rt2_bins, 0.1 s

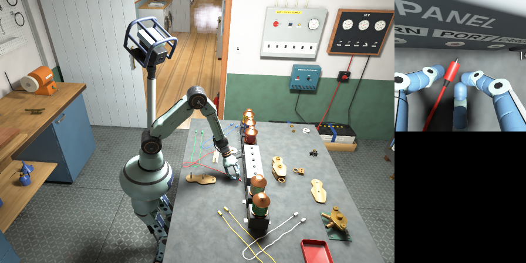R 502 10 28, 43 -36 -83, -48 -87 13, 19, tips 0 -32 147, 8 5 147, -8 5 147. Base. Camera 352 -1206 1196, -7 82 -57, 100 9 1

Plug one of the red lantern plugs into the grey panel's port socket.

0 129 127 125 128 128 129 222 128 128 128 128 128 128 128 128 128 128 128 128
